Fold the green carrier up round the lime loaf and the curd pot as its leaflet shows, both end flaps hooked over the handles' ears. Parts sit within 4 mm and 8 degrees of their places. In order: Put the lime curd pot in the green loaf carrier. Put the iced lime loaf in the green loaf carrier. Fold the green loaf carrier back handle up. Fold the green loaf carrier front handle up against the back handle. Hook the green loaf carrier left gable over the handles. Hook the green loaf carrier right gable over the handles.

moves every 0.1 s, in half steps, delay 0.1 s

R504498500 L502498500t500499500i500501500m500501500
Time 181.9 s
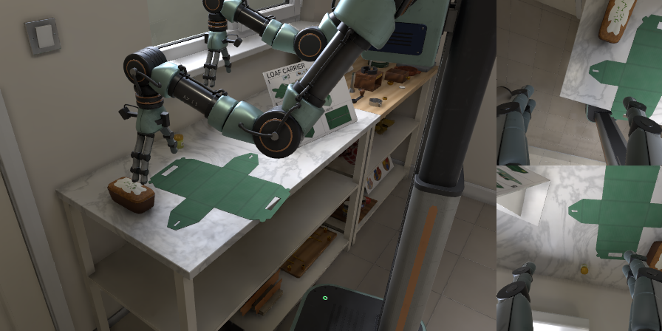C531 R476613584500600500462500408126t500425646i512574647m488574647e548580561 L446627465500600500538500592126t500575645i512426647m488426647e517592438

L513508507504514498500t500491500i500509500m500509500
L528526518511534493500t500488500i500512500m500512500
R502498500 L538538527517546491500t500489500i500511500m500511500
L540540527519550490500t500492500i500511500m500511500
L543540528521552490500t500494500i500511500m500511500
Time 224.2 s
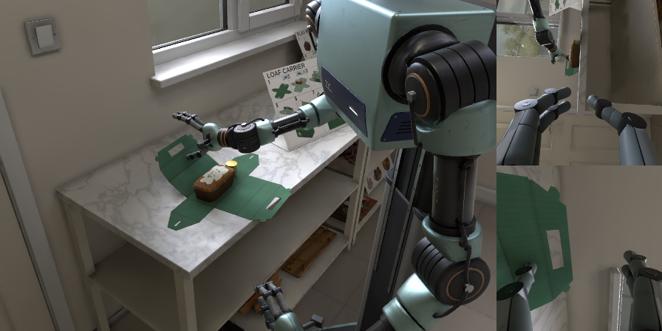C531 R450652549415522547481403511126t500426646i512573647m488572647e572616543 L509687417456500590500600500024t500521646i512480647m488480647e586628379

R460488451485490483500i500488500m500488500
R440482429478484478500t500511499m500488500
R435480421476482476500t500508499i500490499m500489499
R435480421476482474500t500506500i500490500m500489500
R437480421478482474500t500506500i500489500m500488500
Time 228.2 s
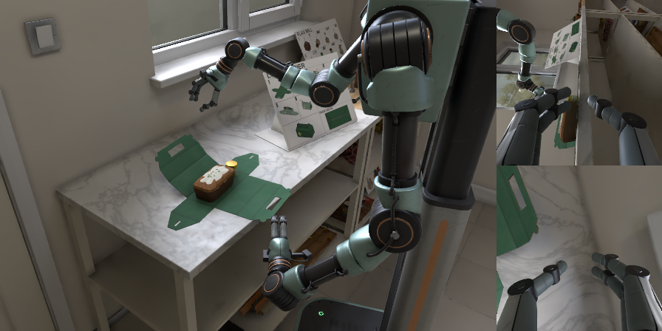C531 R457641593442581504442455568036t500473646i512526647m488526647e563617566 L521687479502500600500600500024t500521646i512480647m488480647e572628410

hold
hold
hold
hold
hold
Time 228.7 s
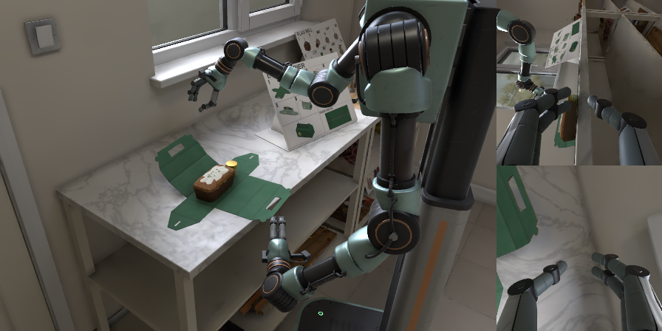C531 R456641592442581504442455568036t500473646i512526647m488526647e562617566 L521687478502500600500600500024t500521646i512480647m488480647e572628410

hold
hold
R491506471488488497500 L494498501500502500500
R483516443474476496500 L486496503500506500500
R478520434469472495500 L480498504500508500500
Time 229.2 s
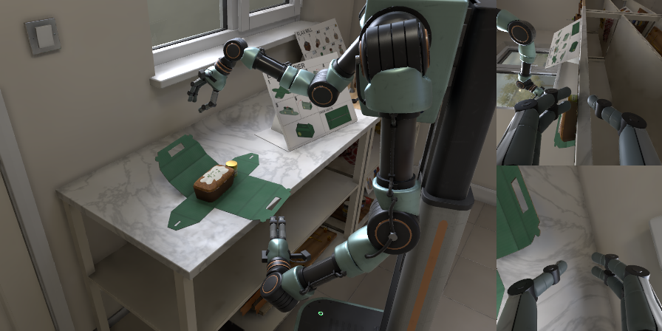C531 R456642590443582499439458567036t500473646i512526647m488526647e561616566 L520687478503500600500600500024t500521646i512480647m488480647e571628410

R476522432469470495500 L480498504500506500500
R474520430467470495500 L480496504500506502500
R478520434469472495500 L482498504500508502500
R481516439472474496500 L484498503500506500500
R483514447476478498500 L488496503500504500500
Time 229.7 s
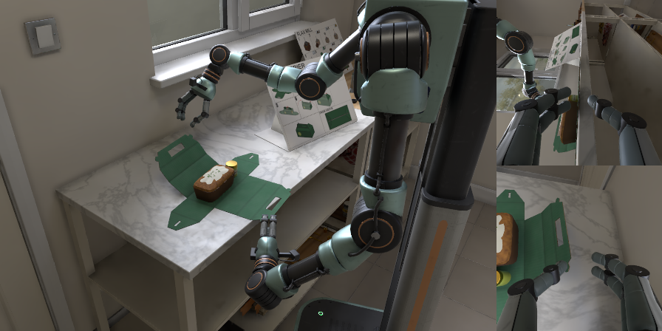C531 R449648571452579461420480557036t500473646i512526647m488526647e551610565 L515687479509500600500600500024t500521646i512480647m488480647e563629412

R489510463482484498500 L492498503500504500500
R496504478490490499500 L494498501
R499500490
R502498496 L502498500
hold
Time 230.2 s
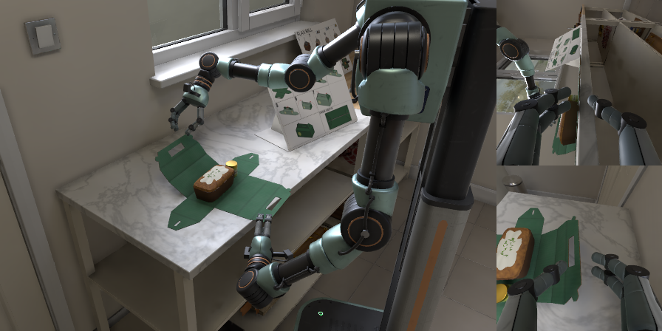C531 R446651561460573444413489548036t500473646i512526647m488526647e543604564 L512686480512500599500600500024t500521646i512480647m488480647e560629413

hold
hold
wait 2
R504496500
L502496500
hold
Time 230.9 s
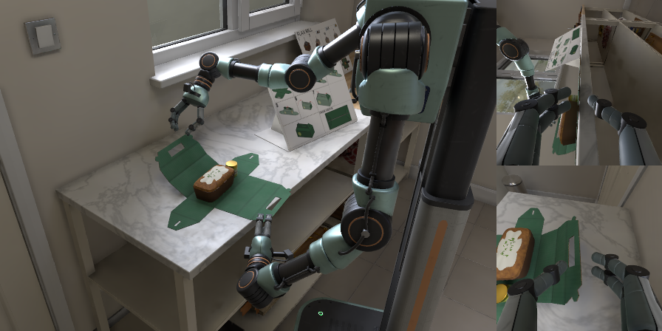C531 R446650561460573444413489549036t500473646i512526647m488526647e544604564 L512686480512500599500600500024t500521646i512480647m488480647e560629413

hold
hold
R504508498500500498500t500503499i500498499m500498499 L504500506
R504520498t500507498i500495499m500495499 L505498514498502500500
R506528497t500503499i500498500m500498500 L504498524
R506530497t500506498i500495499m500496499 L504498528t500496500i500504500m500504500
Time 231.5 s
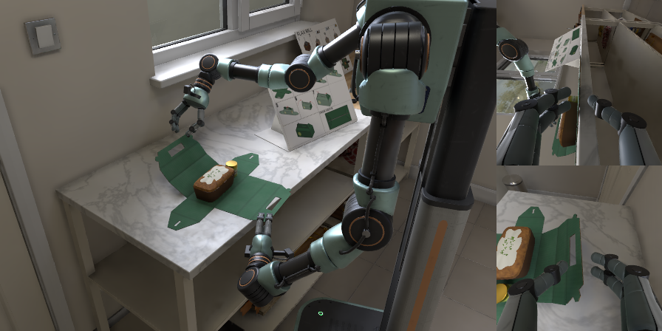C531 R446653561461573444413490548031t500476645i512524646m488524646e543604564 L513686481513500599500600500024t500521646i512480647m488480647e560629414

R508528497t500498501i500500501m500500501 L504498526t500494498i500504499m500504499
R510518495498500498500t500501501i500497500m500497500 L504498520t500497500i500503500m500503500
R529490484491500485500t500502502i500496501m500497501 L503498514t500497499i500503499m500503499
R546464474484500471500i500495500m500496500 L503498508t500492497i500506498m500506498
R537468481488498477500t500505500i500499500m500496500 Lt500496500i500504500m500504500
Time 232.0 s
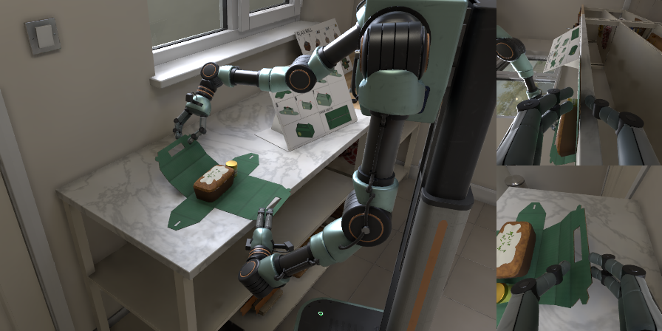C531 R449658559464573442413496549025t500479645i512522647m488520646e544605564 L513686488513501599500600499016t500517645i512484646m488484646e561630417

Rt500506500i500501500m500500499
R506500497t500506500m500501500 Lt500500502i500502501m500502501
Rt500506500m500501500 Lt500498501i500503501m500503501
Rt500506500 Lt500496500i500504500m500504500
Rt500506499 Lt500496500i500505500m500505500
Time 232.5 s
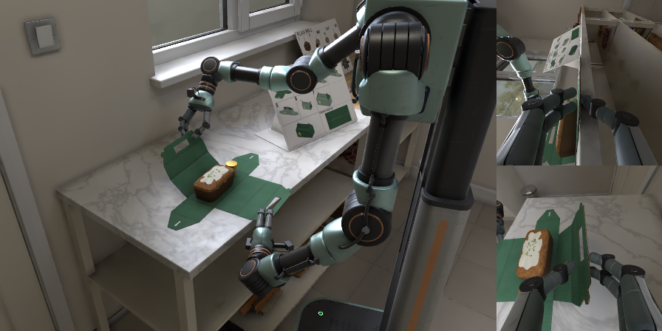C531 R454654557472573438413507548016t500487646i512522647m488520646e544605564 L513686488513501599500600499006t500512645i512489646m488489646e561630417

Rt500506499 Lt500496500i500505500m500505500
Rt500505498i500494498m500496499 Lt500496500i500505500m500505500
Rt500511494i500488496m500489497 Lt500493497i500505498m500505498
Rt500517490i500482494m500484494 Lt500485492i500510494m500510494
Rt500516490i500484494m500485494 Lt500479487i500515491m500515491
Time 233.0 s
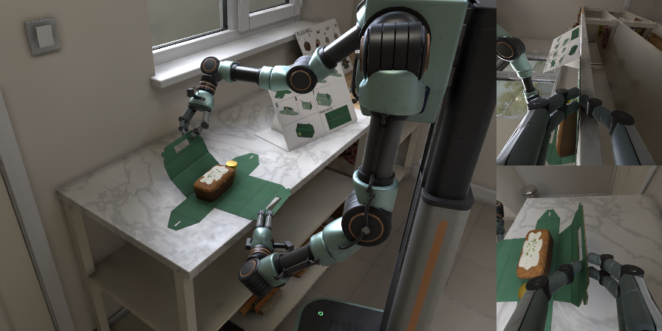C531 R454654557472573438413507548006t500495644i512519646m488518646e544605564 L513686488513501599500600499000t500509646i512493647m488493647e561630417

Rt500514492m500490496 Lt500480488
Li500516492m500516492
Ri500485495
hold
Ri500485494
L502496498500500498500
L500484500493500487500
L498472500486500475500
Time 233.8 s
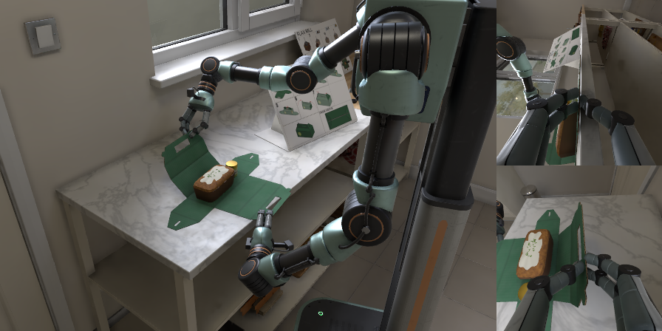C531 R454654557472573438413507548000t500499642i512515646m488511644e544605564 L513686488513500599501600499000t500507644i512493646m488494646e561630417

L498464500483498469500
R504496498 L496462502481498467500
L494464504481500467500
R504496498 L492466505483500467500
R506496497502500502500 L489466507483500469500
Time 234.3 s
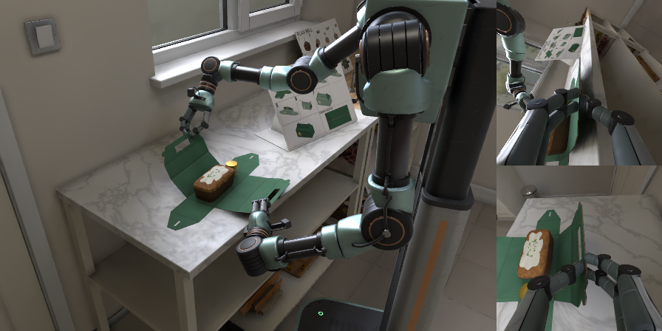C531 R454654557472573438413507548000t500499642i512515645m488511644e545605564 L512677489515514598531593482000t500507644i512494646m488494646e570629414

R506496497502500504500 L487464507483500469500
R508496495 L485464509483500467500
R508496495500500502500 L485466509483500467500
R508496495500500504500 L483466509483500469500
R508496495502500504500 L483466511483500469500
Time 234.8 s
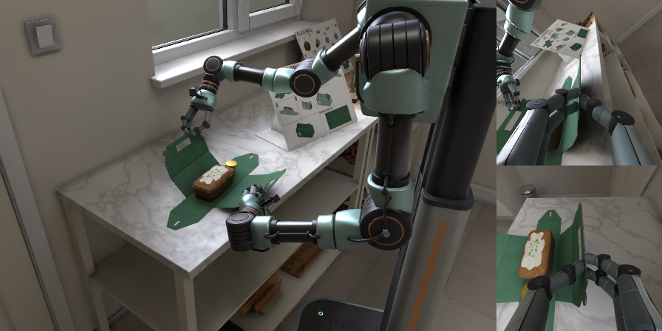C531 R455653556470573439413505549000t500499642i512515645m488511644e547608563 L508668491521525595557576468000t500507645i512494646m488494646e569629414

R508496495 L483466511483500467500
R510496495502500502500 L481468512483500467500
R510496495502498504500 L481474512481500467500
R511496493502498504500 L479476512481500467500
R513496493500500504500 L477480514481500469500
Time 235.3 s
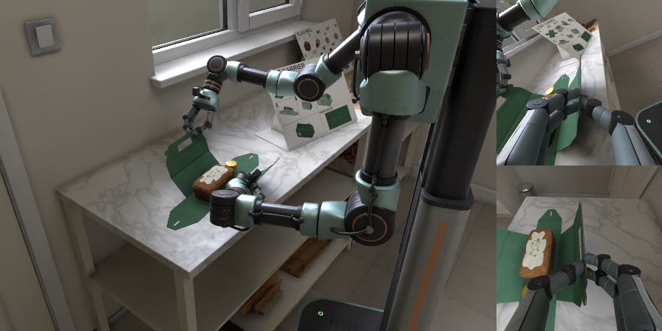C531 R457652555468573440412501548000t500499642i512515645m488511644e550611562 L503660493529533590576549457000t500507645i512494646m488494646e563630418

R513496493502500504500 L477484514483500469500
R511498493502500504500 L475484514483500467500
R511498493503500506500t500513493m500489496 L475484516481500467500
R513498493 L475486516481500467500
R515498493502500504500 L473486516483500467500
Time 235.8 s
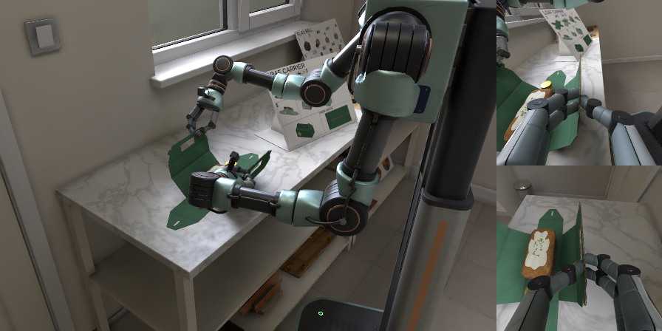C531 R460651554464573442413496549000t500499642i512514645m488512644e555615561 L497656497540537584586517452000t500507645i512494646m488494646e551629425

R515498491503500506500 L473488516481500469500
R517500491503498506500t500514492m500487495 L471490516481500469500
R521502488503498506500 L471494518486500473500
R523502488502500504500 L469496519488500479500
R525502486 L469496519
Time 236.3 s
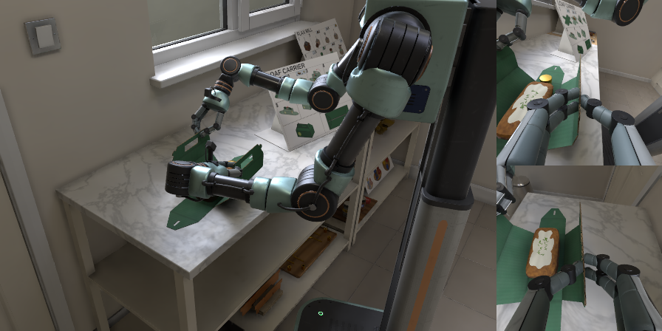C531 R464651551461573444413490548000t500499643i512513645m488512645e561619559 L489653501550537578586486451000t500507645i512494646m488494646e537626432

R525502486498500498500 L473496516500500502500
R525502486495500490500 L477496514507500515500
R525502486491500485500i500490496m500485494 L479496514512500525500t500480489m500513494
R523502486488500479500 L479498514516500529500
R521504488486500473500 L481500512519500533500
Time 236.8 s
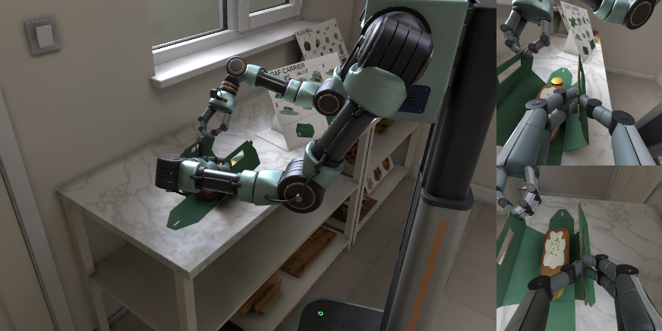C531 R470651548465573441413497549000t500498643i512511644m488514645e566621558 L482652505547538580587495451000t500507645i512492646m488496645e530622435

R517506491481500467500i500492497m500483493 L483502511519500535500i500520491m500510495
R515510491479500466500 L487506511519498535500
R513514493481500465500t500516490i500494498m500481493 L489510509519500535500i500523489
R511516493481500465500 L493514507517500535500
R509516493481500465500 L495514506517500533500
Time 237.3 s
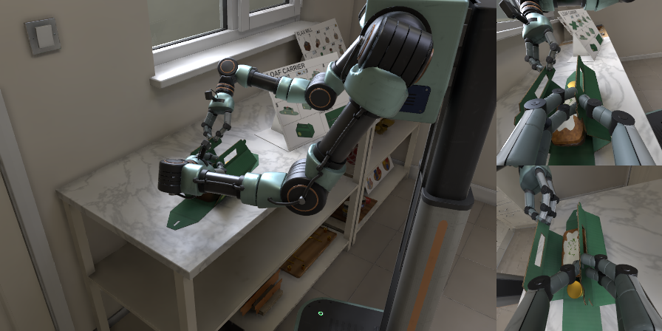C531 R474652546483571431415525547000t500498644i512510644m488515645e559617560 L478653508537536586584526453000t500507645i512489647m488497645e532623434

R508518495483500467500 L496516504516500529500
R506520496486500473500 L496518504512500523500
R504524498488500477500 L496522504508500517500
R504528498491500483500 L498522504505500512500
R504530498493500487500 L500522502
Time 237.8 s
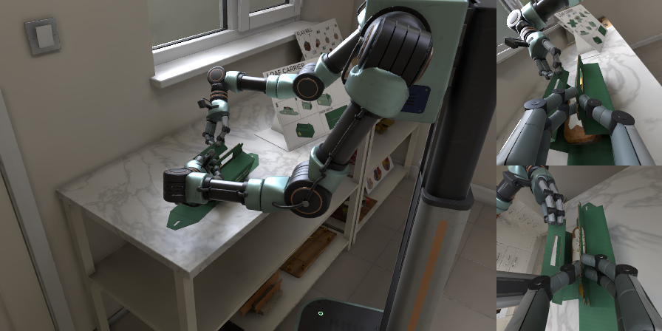C531 R476657545501562421426553541000t500498644i512510644m488514645e549610562 L475657509529533590576550458000t500507644i512490647m488497645e534624433

R504520498 L500514502
hold
Rt500517490m500485494
hold
hold
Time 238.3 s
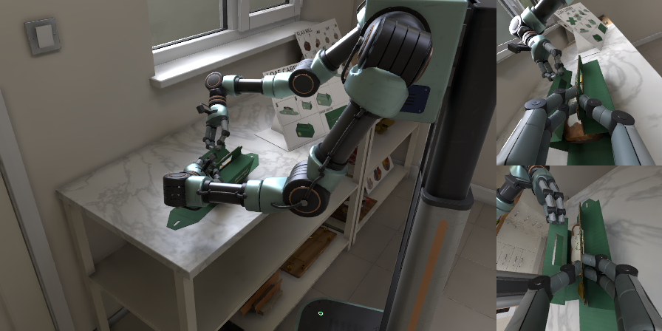C531 R476660545504560420428557539000t500498643i512511644m488513645e546607563 L475659509528532590575551458000t500507644i512491647m488496645e533624434

hold
R504494498507500509500 L500500502493500491500
R506486496514500523500 L496498504488500479500
R508480495516502529500 L494498504486502475500
R506480496514500529500 L496498504486502477500
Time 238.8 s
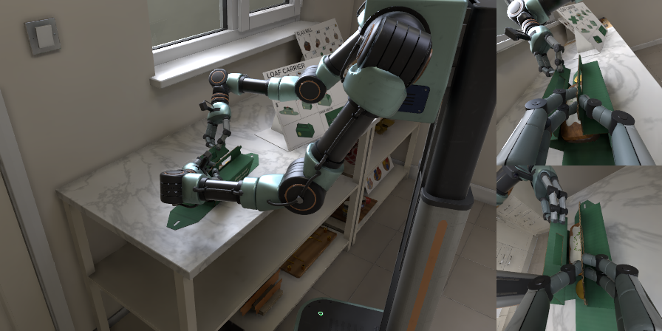C531 R476658545497565424422546543000t500498643i512511645m488513645e551612561 L474659510532534588580541456000t500507644i512491647m488496645e531623434

R504480498514500529500 L496498504488500481500
R502480498514500529500 L498498504491500485500
R502482498514500529500 L500500502493500491500
R502482498514500527500t500512493i500493498m500488496 L502500502498500496500
R502484498512500523500t500504498i500497499m500496499
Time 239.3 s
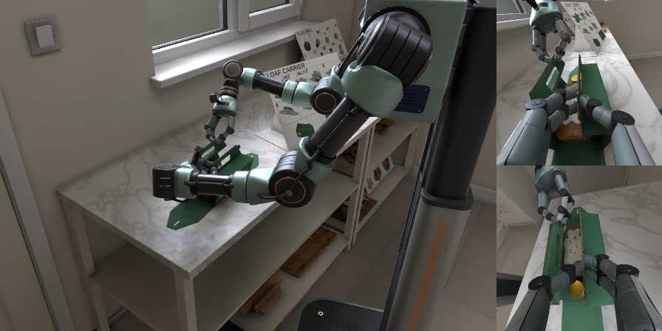C531 R476653545478572434414517548000t500499643i512512645m488513645e563620558 L473659510537537585585524453000t500507644i512492647m488496645e526620437

R500488498509500517500t500499500i500501500m500501500
R502492498505500512500t500498500i500502500m500502500
R504494498503500506500t500500499i500499500m500500499 Li500522489m500510496
R510496495504502504500t500499500i500501500m500500499
R513496493506502503500t500492500i500506500m500506500
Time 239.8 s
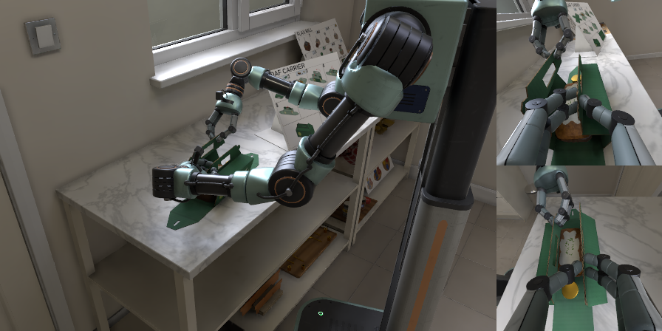C531 R477651544469573439413504548001t500497643i512514645m488515645e569623556 L473659510537537585585524453000t500507644i512492647m488496646e525620437

R521496488508502503500t500479501i500517501m500518501
R525496488508504503500t500470502i500524501m500525501
R525496488508504503500t500474502i500524501m500531500
R523494488508504503500t500481501i500519500m500519500
R517496491506502501500t500490500i500513499m500506500
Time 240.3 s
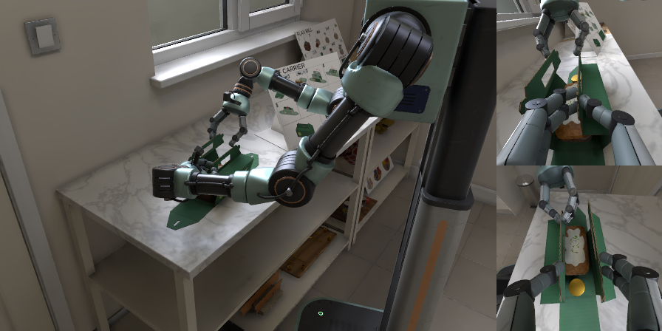C531 R482651542465577446414497551059t500466646i512540647m488545647e576626552 L473659510537537585585524453000t500507644i512492647m488496646e525620437

R512498495i500508499m500495500
Rm500492500
R502498500500500500500i500497500m500492500
R502498500i500492501m500493500
Ri500491501
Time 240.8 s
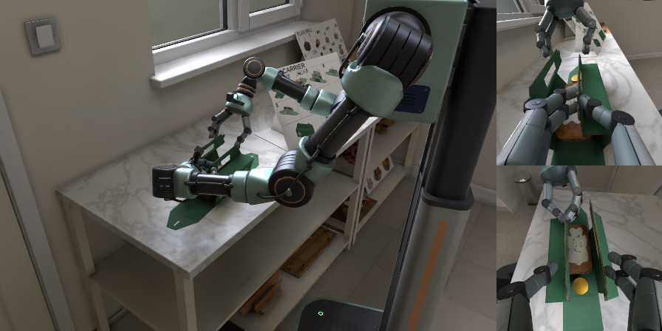C531 R484650541464578448415495552069t500459646i512548646m488543647e578627550 L473659510537537585585524453000t500507644i512492647m488496646e525620437

Rm500495500
hold
Ri500498500m500497500
Rm500498500
R502500500502500500500 L502498502500500500500
R500504500506500497500m500499500 L500490502495500492500
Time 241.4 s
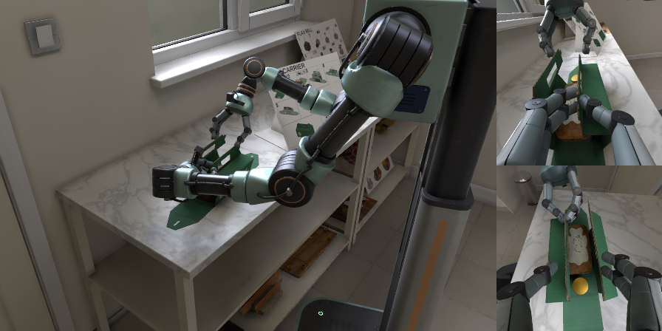C531 R484650541464578448415495552063t500459646i512541647m488539647e578627550 L473659510537537585585524453000t500507644i512492647m488496646e525620437

R500508500512502495500t500504500i500496500 L498484504493502487500
R500508500511502493500t500505500i500495500 L496482504491502485500
R500508498511500493500t500505500i500495500m500500499 L494480504491502483500
R498510500508500495500t500502500i500499500m500497500 L496480504491500485500
R498512500506500497500t500507498i500495499m500492499 L496482504493500487500t500485493i500516492m500508497
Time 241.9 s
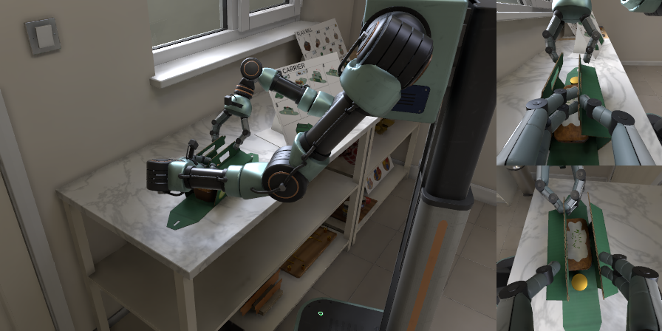C531 R483653541467583455415495552057t500463646i512536647m488539647e575627545 L472656511542538582587510451000t500507645i512493646m488496646e522617439

R500510500t500513497i500491498m500488499 L498486502495500490500t500495498i500505498m500503499
R502508500t500511498 L500490502497502494500t500501500i500499500m500499500
R502506502t500495502i500502501m500500501 L500492498498502496500t500502500i500497500m500498500
R502504502500502500500t500491502m500503501 L497490492t500503500i500497500m500497500
R502502500500502502500t500490502i500505501m500503501 L491488483t500504499i500496499m500496499
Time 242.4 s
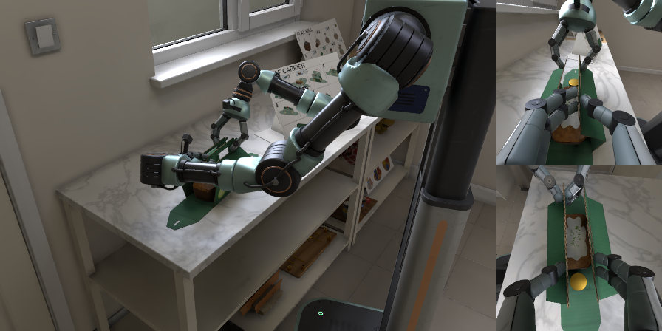C531 R483655541468585457415494552042t500472644i512529646m488532646e575627544 L471653511546538580587500450000t500510645i512490647m488494647e519615440

Rt500503500i500495500m500500501 L486486471t500506500i500495500m500492500
Rt500512500i500488500m500499500 L483486463498496498500t500506500
R502500498502502502500t500500499i500488500m500499500 L478488458496494496500t500506500i500496500m500493500
R502502498t500503499i500498499m500496499 L481494460490488495500t500507500i500492500m500491500
R504504498500502504500t500510497i500495498m500490498 L481502463481482492500
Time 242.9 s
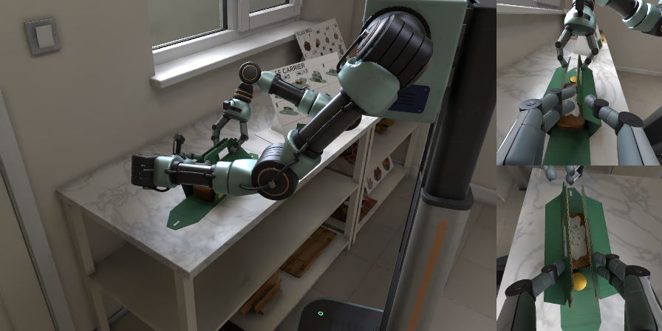C531 R483656541467585458415493553042t500470646i512525647m488534647e576627543 L466650504545539581588498452015t500518645i512485646m488486646e516615435

R504506498500502504500t500522493i500491496m500484496 L483516467475474486500
R504506500502502504500t500520493i500487496m500484496 L486524471472470482500
R504506500502502504500t500514496i500487497m500485497 L486526475468468481500
R504508500502504504500t500504500i500492499 L484528475466466481500
R504510500t500504501i500493499 L484530477466464481500
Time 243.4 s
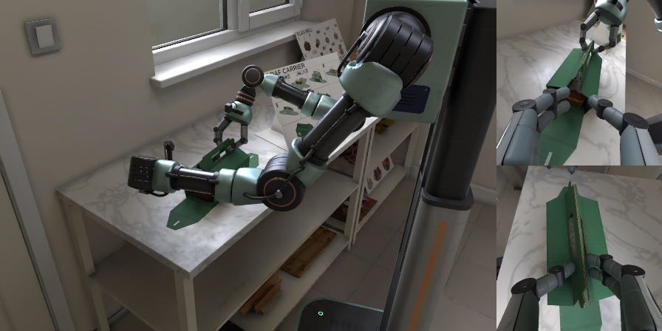C531 R483658541463584460417489554014t500486640i512515643m488519644e579628542 L461655495531553579595477478027t500523645i512478646m488479646e520618429

R504510500502502502500t500506499i500494498m500494498 L486530477466464481500
R502510500502502504500i500494498 L486530477466464481500
R502512500t500507498i500492498m500493499 L484530477466466481500
R504512500502502502500t500503500i500494499m500496500 L484530477464464481500
R504514500t500500502i500496500m500499501 L482530477464464481500
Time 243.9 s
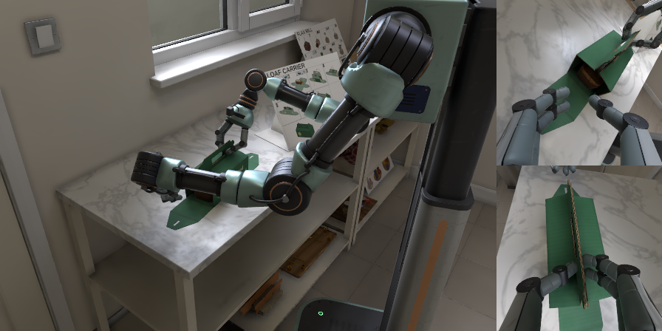C531 R483660541460583462418486556004t500490641i512510643m488513643e581628540 L456664488518572567589459519027t500523645i512478646m488479646e522619429

R504512500t500498503i500498501m500501502 L484528477464464481500
R502510500500500502500t500500501i500496500m500500501 L484528477466466481500
R502510500t500507497i500491496m500494498 L484530477466466481500
R502510498502502500500t500513494i500486493m500489495 L482530477466466483500
R502508500502502500500i500487494m500490496 L482528479468468483500
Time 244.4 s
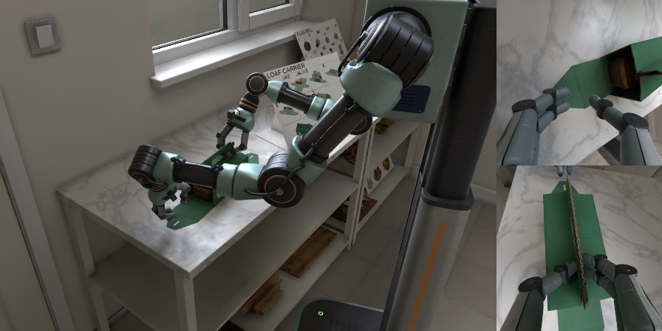C531 R483662541458583463419485556004t500490643i512510644m488512645e582629540 L451673481514587547568457560027t500523645i512478646m488478646e519617433

Rt500511495i500486494m500491497 L487522483473472486500
R504504500 L491514489479480490500
Rt500511496 L496508494487488493500
Ri500486494
R504504500 L502500498
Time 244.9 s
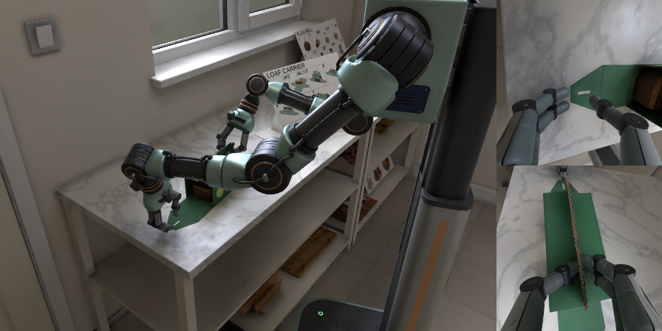C531 R483663541458583464420484557000t500492642i512507643m488509644e583629539 L447679477517594530547465581027t500523645i512478646m488479646e513612438

R504504500
Rt500512495i500484493m500490496
hold
hold
Ri500483492m500489496
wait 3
R498506502 L502506502
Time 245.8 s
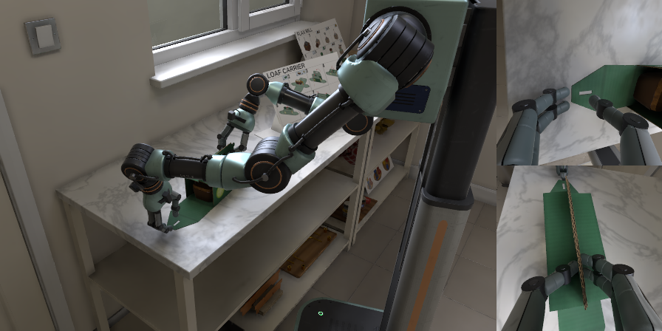C531 R484663541458583464420484557000t500492643i512507644m488508645e583629539 L447679477517594530546466582027t500523645i512478646m488479646e513612438

R496506504 L504514504
R496506502 L505510508
Ri500483490 L507502511
L509500513
R502504500 L509500511
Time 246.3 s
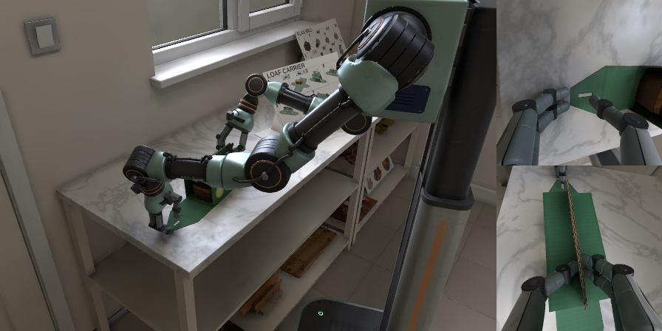C531 R483663541458583464419484557000t500492643i512507644m488508645e582629539 L448681478517594530546466582027t500523645i512478646m488479646e513612438

L507498507
L506496505
L504492506498500500500m500501500
L504486506i500502500
L506478505498500502500
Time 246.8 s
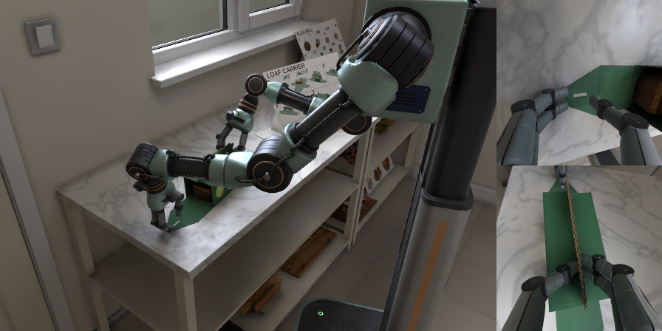C531 R483663541458583464419484557000t500492643i512507644m488508645e582629540 L449681480516594529547467582029t500523645i512476647m488476647e514612440

L507474507496500502500i500504500m500503500
Rt500512495i500482490m500491496 L509470513494500503500
L512466519494500503500i500505499m500505499
L516468525494500503500i500506499
L516474525496500502500i500507498m500507498
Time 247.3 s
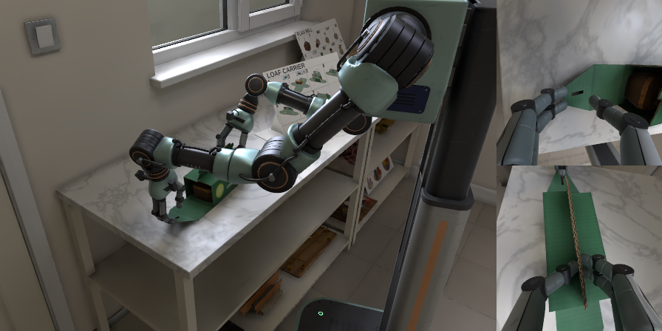C531 R483663541458583464419484557000t500492643i512507644m488508645e582629540 L450673481514596524547472584031t500523645i512474648m488475648e517614442

L514482521496500502500
L509492511i500506498m500505499
Rt500511495i500481489 L495502490506500496500
L483512467513500491500
L479526460519500490500i500500501m500501500
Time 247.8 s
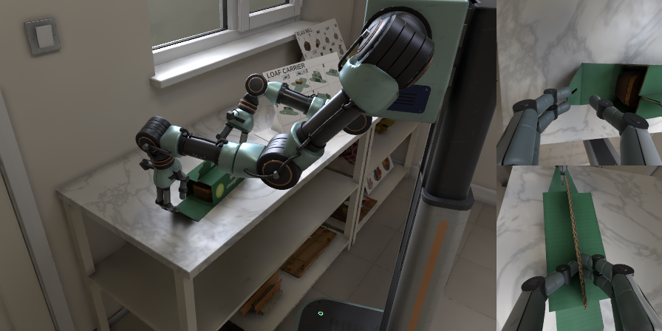C531 R483663541458583464420484557000t500492643i512506644m488508645e582629539 L451670484513597523547474584025t500523645i512481646m488480646e519614444

L483538463523500488500i500497501m500498500
L490538479521500488500m500497501
L497532492517500491500
L507520509517500492500
L514504521515500493500i500499500m500499500
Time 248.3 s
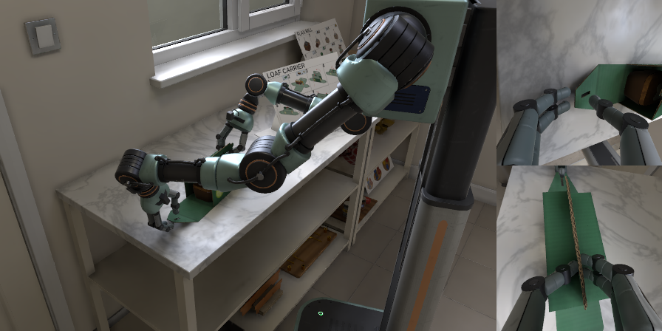C531 R483663541458583464420484557000t500492643i512506644m488508645e582629540 L447679478523589540544454577026t500523645i512479646m488479647e509609435

L518492529510500495500
Rt500511496i500480488 L519480531506500497500
L518466527504500498500
L516452525506500497500
L516444527508500495500
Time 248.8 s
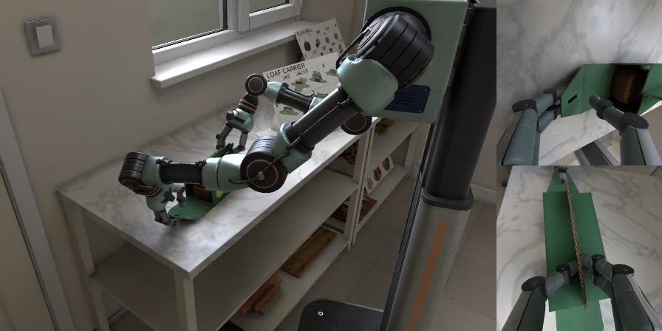C531 R483663541458583464420484557000t500492644i512506644m488508645e582629540 L451677484527584547542446573027t500523645i512478646m488478647e511611436

L518440529511500493500
L521438534515500491500
L523442540519500488500
L528448546523500486500
L530458550523500486500
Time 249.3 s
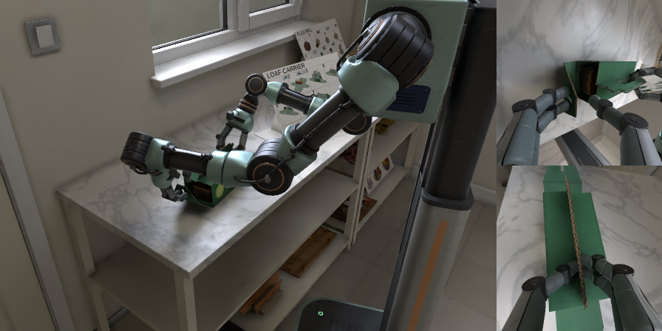C531 R483663541458583464420484557000t500492644i512506644m488508645e582629540 L456660493532576557537435566028t500523645i512478647m488478647e514613438

L528470550523500488500
L526478546521500488500
L523486536519500490500
L516490529515500493500
R504504498 L511494517510500495500
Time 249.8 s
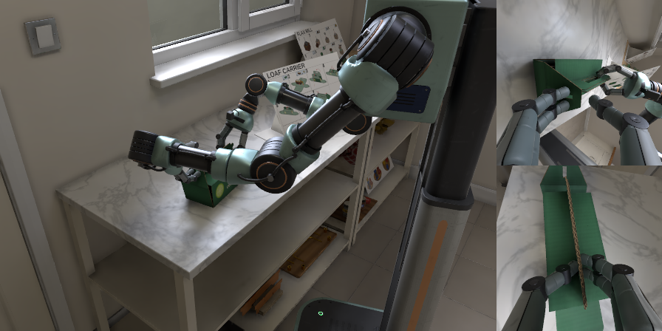C531 R483663541458583464420484557000t500492644i512506644m488508645e582629540 L463652506539559570529419552028t500523645i512478646m488478647e516614440

R506504497 L507496507504500498500
R506504497
R506504497 L502498502502500500500
R506504497 L502498502
R506504497 L504498506502500498500
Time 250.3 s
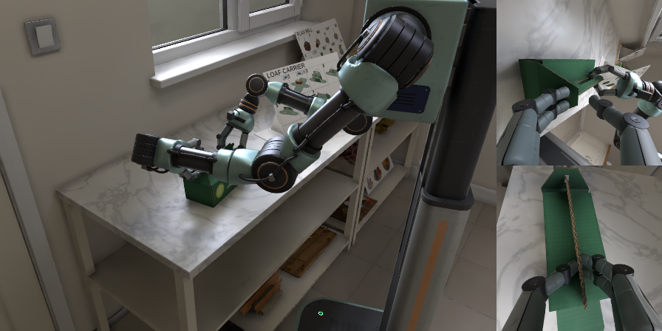C531 R483663541458583464420484557000t500492644i512506644m488508645e583629539 L465651509541555573527416548028t500523645i512478646m488478647e517614441

L511494515506500496500
R502506500 L516492525510500495500
L511494517508500497500
L507496507
hold
